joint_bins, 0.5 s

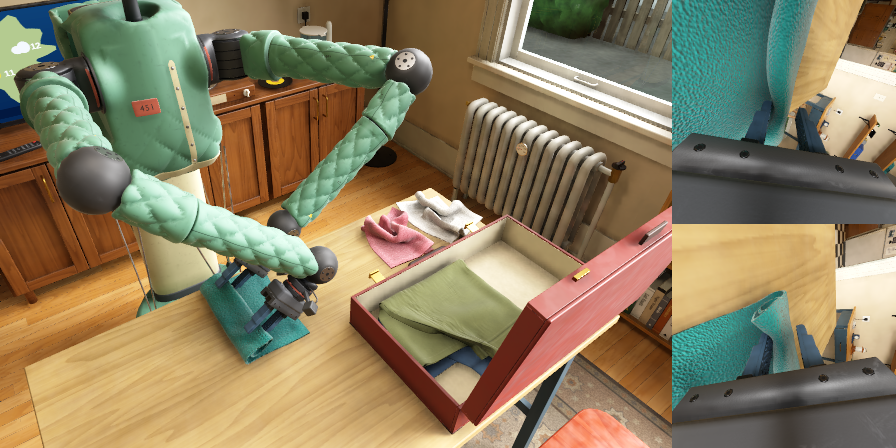R joints 97 4 -130 88 -90 107 -100, 719 -46 42, 0 -84 -55, 0 -55 84, 34. L joints 98 34 -134 122 76 3 88, 552 -45 42, -1 -84 -55, 0 -55 84, 34. Torso joints 647. Base. Camera 1415 -301 939, -64 44 -63, 56 83 1

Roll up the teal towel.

127 124 130 125 130 130 128 78 139 125 114 129 125 140 134 78 128 128 128 128
